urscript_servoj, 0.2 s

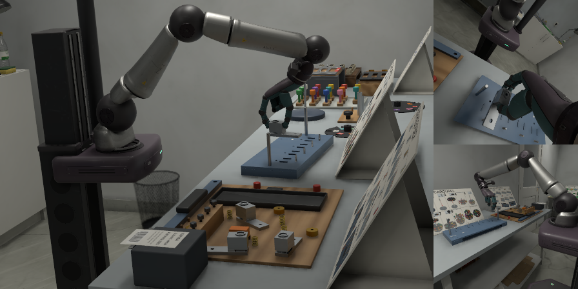R joints 12 45 27 64 -2 107 -150, 522 40 140, 0 0 -100, -96 29 0, 34, tips 16 23 124, 23 72 125, 6 72 125, -10 42 56, -22 42 51. Torso joints 577. Base. Camera 717 -1793 568, -19 95 -25, 98 18 -6
servoj([0.2166, 0.7892, 0.4747, 1.1169, -0.0285, 1.8725, -2.6226])
rq_move(164)
set_thumb([0.016, 0.023, 0.124])
set_index([0.023, 0.072, 0.125])
set_middle([0.006, 0.072, 0.125])
set_ring([-0.010, 0.042, 0.056])
set_little([-0.022, 0.042, 0.051])
set_torso([0.577])
set_base([0.000, 0.000, 0.0000])

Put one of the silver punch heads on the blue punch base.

servoj([0.2050, 0.8318, 0.4746, 1.1682, -0.0638, 1.7925, -2.6548])
rq_move(203)
set_thumb([0.017, 0.051, 0.115])
set_index([0.023, 0.058, 0.122])
set_middle([0.006, 0.058, 0.120])
set_ring([-0.010, 0.043, 0.056])
set_little([-0.021, 0.041, 0.051])
